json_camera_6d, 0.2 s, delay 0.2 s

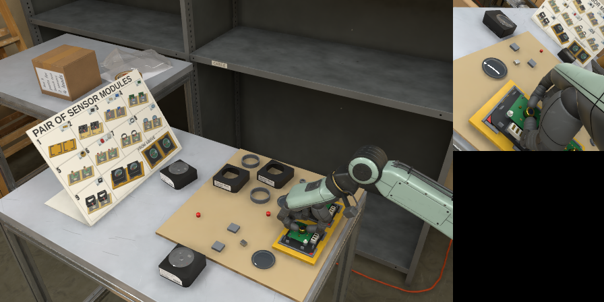R 190 202 1075, 4 81 58, -92 -20 34, 7, tips 17 37 128, 24 72 131, 8 54 76, -14 51 68. Base. Camera 829, -3 -82 -58
{"arm": {"position": [0.190, 0.202, 1.075], "rotation": [-0.395, 0.545, -0.740, -0.918, -0.202, 0.341], "gripper": 0.007, "thumb": [0.017, 0.037, 0.128], "index": [0.024, 0.072, 0.131], "middle": [0.008, 0.054, 0.076], "ring": [-0.014, 0.051, 0.068]}, "base": [0.000, 0.000, 0.000]}

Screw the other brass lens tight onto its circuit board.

{"arm": {"position": [0.187, 0.201, 1.074], "rotation": [0.080, 0.573, -0.816, -0.996, 0.073, -0.046], "gripper": 0.010, "thumb": [0.021, 0.036, 0.129], "index": [0.023, 0.078, 0.130], "middle": [0.008, 0.052, 0.088], "ring": [-0.014, 0.048, 0.079]}, "base": [0.000, 0.000, 0.000]}
